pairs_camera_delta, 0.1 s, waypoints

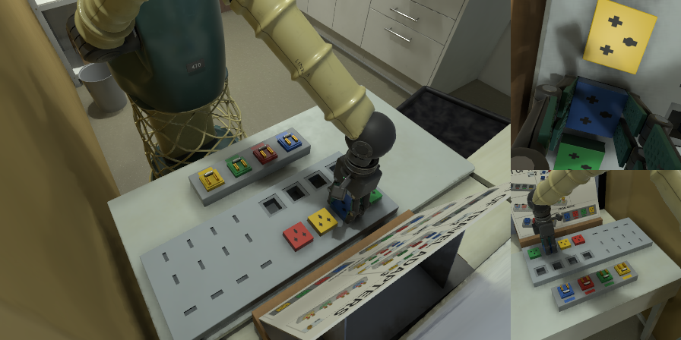R 215 81 766, 3 63 78, -52 -66 55, 50. Camera 705, -4 -63 -77

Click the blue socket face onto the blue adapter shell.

position x=-7 y=-30 z=-17 rotation rx=-0.1 ry=+0.0 rz=-0.1 grip=-10
